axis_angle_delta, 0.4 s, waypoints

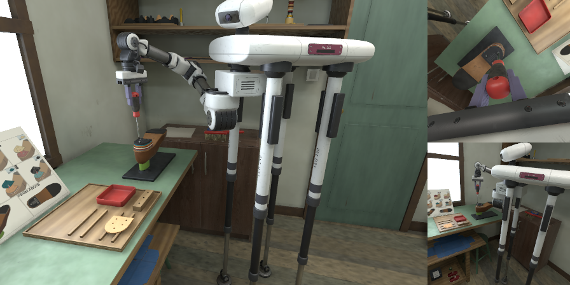R 567 -143 336, 0 -1 -100, 82 57 -1, 31. Base. Camera 567 874 521, -30 -89 -35, -95 31 2

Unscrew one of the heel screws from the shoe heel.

position: -0.4 0.0 0.1; rotation: -0.01 0.00 -1.00 58.0; gripper: 2.2
base: 0.0 0.0 0.0
